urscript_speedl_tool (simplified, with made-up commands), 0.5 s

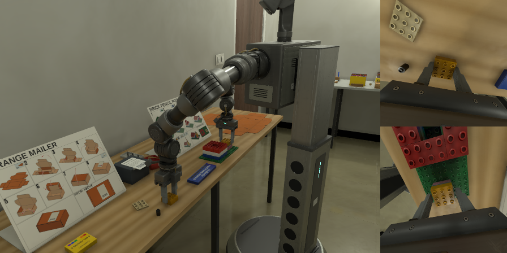R 186 581 1461, 0 100 0, -84 0 54, 56. L -97 612 961, 0 100 0, 58 0 82, 47. Base. Camera 633, -1 32 95, 100 3 0

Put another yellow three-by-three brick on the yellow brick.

right: speedl(in_tool([-0.004, 0.002, -0.045, 0.00, 0.00, 0.02]), a=5)
right: rq_move(127)
left: speedl(in_tool([0.000, 0.000, -0.053, 0.00, 0.00, 0.00]), a=5)
left: rq_move(171)
set_base([0.000, 0.000, 0.000])
